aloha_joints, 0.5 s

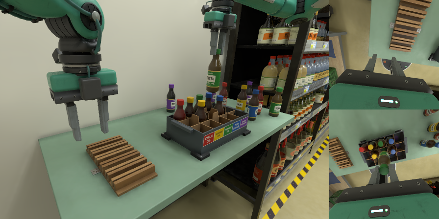R joints 66 39 -77 122 73 -98 80, 457 -123 329, 0 0 -100, 0 -100 0, 26. L joints 72 72 -113 127 -121 63 -112, 367 341 182, 0 0 -100, 8 -100 0, 44. Torso joints 859. Base. Camera 7 407 353, 77 -53 -35, -56 -83 2
[1.261, 1.252, -1.967, 2.210, -2.105, 1.100, -1.957, 0.40, 1.155, 0.673, -1.336, 2.130, 1.273, -1.707, 1.394, 0.24, 0.859, 0.000, 0.000, 0.000]

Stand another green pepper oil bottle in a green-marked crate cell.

[1.261, 1.253, -1.967, 2.210, -2.105, 1.099, -1.958, 0.40, 1.074, 0.660, -1.405, 2.080, 1.156, -1.625, 1.371, 0.15, 0.859, 0.000, 0.000, 0.000]
